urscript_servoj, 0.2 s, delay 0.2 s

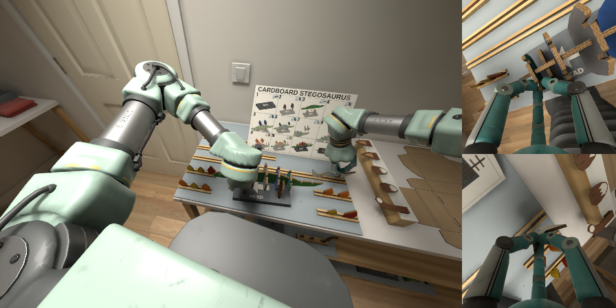R joints 100 21 -125 78 -119 98 -6, 583 -249 88, 2 -42 -91, -86 -47 20, 0, tips 0 -9 145, 5 3 143, -8 4 145. L joints 97 23 -109 140 -152 111 7, 390 102 119, 39 10 -91, 23 -97 0, 7, tips 0 14 146, 7 -7 143, -8 -7 145. Torso joints 354. Base. Camera 100 27 587, 62 23 -75, 35 -94 0
servoj([1.7522, 0.3582, -2.1775, 1.3531, -2.0798, 1.7080, -0.1032]) # right
rq_move(255) # right
set_thumb([0.000, -0.009, 0.145]) # right
set_index([0.005, 0.003, 0.143]) # right
set_middle([-0.008, 0.004, 0.145]) # right
servoj([1.7014, 0.3952, -1.8972, 2.4391, -2.6448, 1.9302, 0.1187]) # left
rq_move(242) # left
set_thumb([0.000, 0.014, 0.146]) # left
set_index([0.007, -0.007, 0.143]) # left
set_middle([-0.008, -0.007, 0.145]) # left
set_torso([0.354])
set_base([0.000, 0.000, 0.0000])

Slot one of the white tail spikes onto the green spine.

servoj([1.7852, 0.3042, -2.1568, 1.2496, -1.9822, 1.8925, 0.0443]) # right
rq_move(245) # right
set_thumb([-0.001, 0.009, 0.133]) # right
set_index([-0.005, -0.001, 0.137]) # right
set_middle([0.012, -0.015, 0.126]) # right
servoj([1.7085, 0.3896, -1.8889, 2.4526, -2.6367, 1.9416, 0.1276]) # left
rq_move(215) # left
set_thumb([0.000, 0.019, 0.146]) # left
set_index([0.016, -0.010, 0.146]) # left
set_middle([-0.016, -0.010, 0.146]) # left
set_base([0.000, 0.000, -0.0003])
